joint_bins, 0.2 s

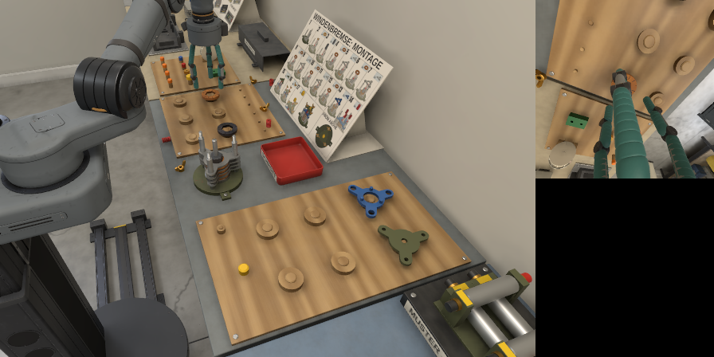R joints -20 -36 64 48 -23 82 53, 485 471 923, -1 0 -100, -35 -94 1, 77. Torso joints 796. Base. Camera 247 -659 1549, 27 68 -68, 93 -36 1

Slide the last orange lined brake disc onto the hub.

128 128 130 128 129 126 128 152 128 128 128 128
